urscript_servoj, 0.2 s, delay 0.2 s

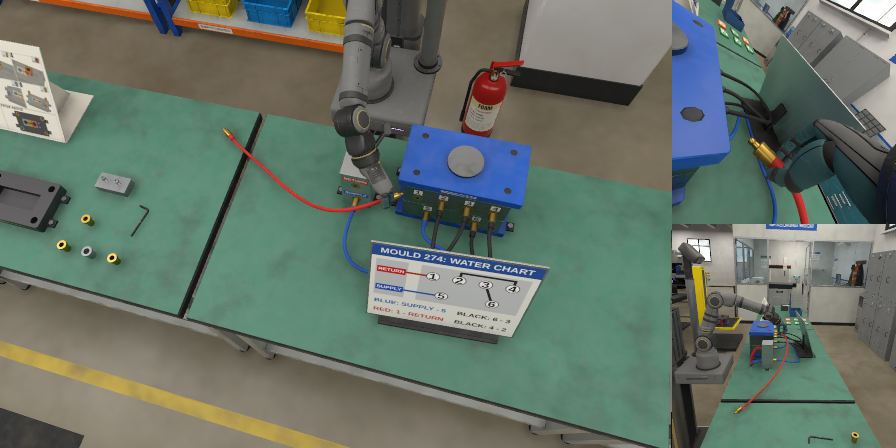R joints 2 10 10 100 37 38 -53, 522 151 196, 5 12 -99, 77 63 12, 9, tips 13 27 104, 16 49 105, 2 46 105. Torso joints 529. Base. Camera 1055 246 1268, -38 -17 -91, -26 96 -7
servoj([0.0287, 0.1741, 0.1810, 1.7447, 0.6381, 0.6684, -0.9248])
rq_move(228)
set_thumb([0.013, 0.027, 0.104])
set_index([0.016, 0.049, 0.105])
set_middle([0.002, 0.046, 0.105])
set_torso([0.529])
set_base([0.000, 0.000, 0.0000])

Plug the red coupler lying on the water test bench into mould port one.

servoj([0.0837, 0.4622, 0.2581, 1.4754, 0.7537, 0.8804, -1.2710])
rq_move(255)
set_thumb([0.016, 0.051, 0.094])
set_index([0.017, 0.034, 0.098])
set_middle([0.004, 0.038, 0.101])
